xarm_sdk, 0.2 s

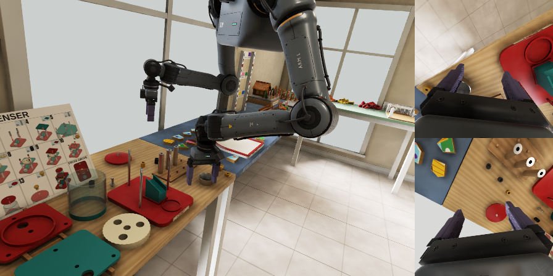R 322 -224 204, 0 0 -100, 0 100 0, 94. L 151 128 72, 0 1 -100, 100 10 0, 86. Base. Camera 409 930 550, -29 -89 -35, -96 26 12
right.set_servo_cartesian([322.0, -223.5, 204.1, -180.0, 0.0, -180.0])
right.set_gripper_position(850)
left.set_servo_cartesian([151.2, 127.8, 71.6, -180.0, -0.4, 95.5])
left.set_gripper_position(777)
base.move(0.0, 0.0, 0.0)

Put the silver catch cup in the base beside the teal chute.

right.set_servo_cartesian([322.0, -223.6, 204.2, -180.0, 0.0, -180.0])
left.set_servo_cartesian([128.0, 80.0, 67.4, -180.2, 0.0, 99.9])
base.move(0.1, 0.0, 0.0)
